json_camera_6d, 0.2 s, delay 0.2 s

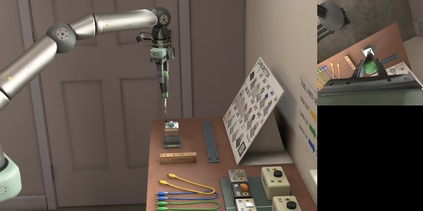R 16 -101 1943, 5 93 36, 38 -35 85, 34. Base. Camera 845, -5 -93 -35
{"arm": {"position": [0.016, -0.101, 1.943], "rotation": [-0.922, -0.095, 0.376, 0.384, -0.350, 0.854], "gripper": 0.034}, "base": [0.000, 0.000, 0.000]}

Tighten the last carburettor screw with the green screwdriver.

{"arm": {"position": [0.018, -0.099, 1.945], "rotation": [-0.500, -0.286, 0.817, 0.864, -0.223, 0.451], "gripper": 0.028}, "base": [0.000, 0.000, 0.000]}
